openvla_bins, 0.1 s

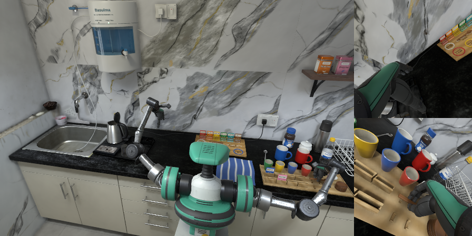R 906 392 1357, 1 89 45, 21 -44 87, 7, tips 15 36 124, 24 58 126, 6 59 125, -10 40 62, -21 39 56. L -118 31 1511, 1 89 45, -20 44 -88, 96, tips 15 12 123, 21 -106 124, 4 -106 125, -13 -107 122, -28 -104 102. Base. Camera 1010, -1 -89 -45

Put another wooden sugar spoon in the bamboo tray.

127 117 125 128 128 128 0 128 128 128 128 128 128 128 128 128 129 128 127 128 128 127 128 128 128 128 128 128 255 128 128 128 128 128 128 128 128 128 128 128 128 128 128 128 128 128 128
